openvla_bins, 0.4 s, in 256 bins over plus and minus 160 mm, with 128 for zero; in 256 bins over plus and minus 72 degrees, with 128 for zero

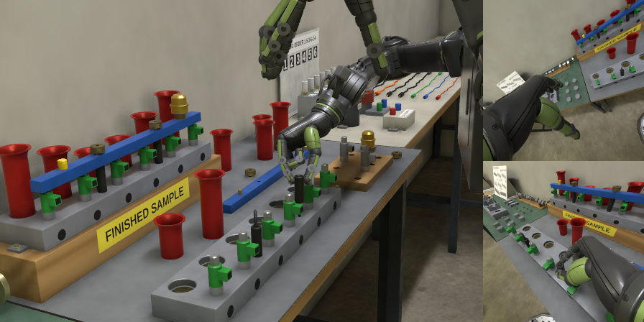R 106 30 1212, 1 92 -38, -100 3 6, 4, tips 16 33 124, 16 59 125, 7 45 63, -10 42 56, -22 42 51. L 93 -105 719, 4 95 31, 97 3 -24, 96, tips 15 12 123, 21 -106 124, 4 -106 125, -13 -107 122, -28 -104 102. Base. Camera 519, -4 -95 -30

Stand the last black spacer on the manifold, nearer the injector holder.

129 147 134 128 128 128 0 128 128 128 128 128 128 128 128 128 128 128 128 128 128 128 128 128 128 128 128 128 255 128 128 128 128 128 128 128 128 128 128 128 128 128 128 128 128 128 128
